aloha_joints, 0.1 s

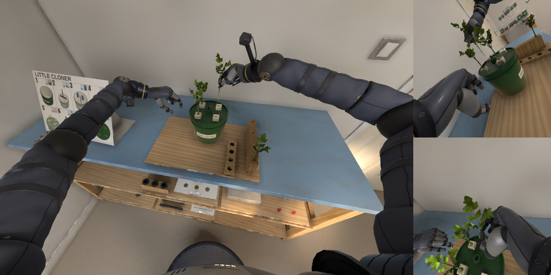R joints 93 45 -87 93 66 -40 94, 681 -97 276, 21 74 -64, 96 -27 0, 0, tips 17 37 106, 19 52 108, 6 43 68, -10 41 60, -21 40 54. L joints 75 21 -64 38 127 -70 -78, 696 94 149, 7 -45 -89, -15 88 -45, 22, tips 15 -21 124, 15 -73 125, 6 -43 74, -10 -40 66, -21 -39 59. Torso joints 701. Camera 129 -6 561, 67 -5 -74, -8 -100 0
[1.309, 0.373, -1.120, 0.666, 2.221, -1.226, -1.368, 0.23, 0.015, -0.021, 0.124, 0.015, -0.073, 0.125, 0.006, -0.043, 0.074, -0.010, -0.040, 0.066, -0.021, -0.039, 0.059, 1.618, 0.778, -1.522, 1.629, 1.155, -0.693, 1.637, 0.00, 0.017, 0.037, 0.106, 0.019, 0.052, 0.108, 0.006, 0.043, 0.068, -0.010, 0.041, 0.060, -0.021, 0.040, 0.054, 0.701]

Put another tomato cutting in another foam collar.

[1.309, 0.373, -1.120, 0.665, 2.221, -1.226, -1.369, 0.23, 0.015, -0.021, 0.124, 0.015, -0.072, 0.125, 0.006, -0.043, 0.073, -0.010, -0.040, 0.065, -0.021, -0.039, 0.059, 1.613, 0.783, -1.524, 1.633, 1.152, -0.691, 1.634, 0.00, 0.018, 0.039, 0.105, 0.019, 0.050, 0.107, 0.006, 0.043, 0.069, -0.010, 0.041, 0.061, -0.021, 0.040, 0.055, 0.701]
